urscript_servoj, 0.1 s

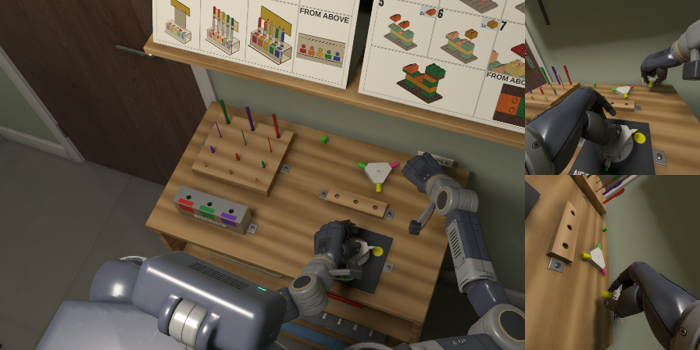R joints 37 64 -88 60 91 -29 -62, 672 -150 54, 44 -3 -89, 43 89 18, 2, tips 15 34 124, 16 58 125, 6 44 67, -10 41 60, -21 41 54. L joints -75 5 26 96 -54 -61 96, 466 -53 65, 51 -36 -78, -82 -48 -31, 10, tips 15 -30 123, 16 -65 125, 6 -44 74, -10 -40 66, -21 -39 59. Torso joints 610. Base. Camera -105 -265 1445, 41 30 -86, 38 -91 -14
servoj([0.6523, 1.1137, -1.5396, 1.0457, 1.5889, -0.5124, -1.0889]) # right
rq_move(250) # right
set_thumb([0.015, 0.034, 0.124]) # right
set_index([0.016, 0.058, 0.125]) # right
set_middle([0.006, 0.044, 0.067]) # right
set_ring([-0.010, 0.041, 0.060]) # right
set_little([-0.021, 0.041, 0.054]) # right
servoj([-1.3176, 0.0869, 0.4462, 1.6749, -0.9477, -1.0581, 1.6794]) # left
rq_move(230) # left
set_thumb([0.015, -0.030, 0.123]) # left
set_index([0.016, -0.065, 0.125]) # left
set_middle([0.006, -0.044, 0.074]) # left
set_ring([-0.010, -0.040, 0.066]) # left
set_little([-0.021, -0.039, 0.059]) # left
set_torso([0.610])
set_base([0.000, 0.000, 0.0000])

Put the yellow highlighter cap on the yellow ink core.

servoj([0.7187, 1.0954, -1.5129, 1.0955, 1.6809, -0.6060, -1.0568]) # right
rq_move(255) # right
set_thumb([0.016, 0.040, 0.122]) # right
set_index([0.017, 0.052, 0.124]) # right
set_middle([0.006, 0.044, 0.066]) # right
servoj([-1.3175, 0.0846, 0.4456, 1.6506, -0.9520, -1.0556, 1.6835]) # left
rq_move(162) # left
set_thumb([-0.001, -0.004, 0.123]) # left
set_little([-0.022, -0.039, 0.059]) # left
set_torso([0.608])
set_base([0.000, 0.000, -0.0001])
